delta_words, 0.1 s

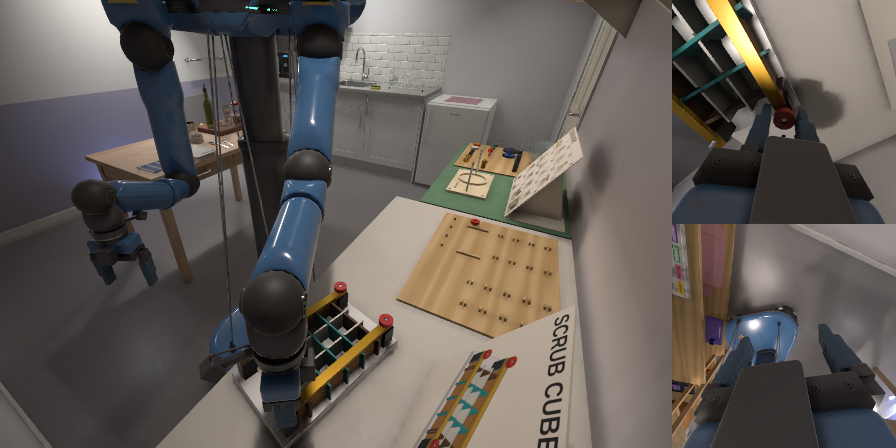R -498 519 575, 0 100 0, -100 0 2, 94. L -72 497 263, -1 100 0, 11 0 -99, 36. Base. Camera 1400, 1 53 85, 100 -1 0

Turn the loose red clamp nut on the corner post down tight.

R right 0 L right 0 ccw 4
